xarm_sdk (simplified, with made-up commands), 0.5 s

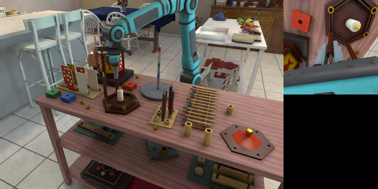R 703 -313 894, 0 0 -100, 91 41 0, 16. Camera 1522 172 1336, -79 -33 -51, -38 93 0
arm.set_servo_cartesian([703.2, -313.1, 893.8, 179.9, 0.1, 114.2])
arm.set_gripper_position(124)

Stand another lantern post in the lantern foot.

arm.set_servo_cartesian([703.3, -313.0, 871.5, 180.0, 0.0, 114.2])
arm.set_gripper_position(0)
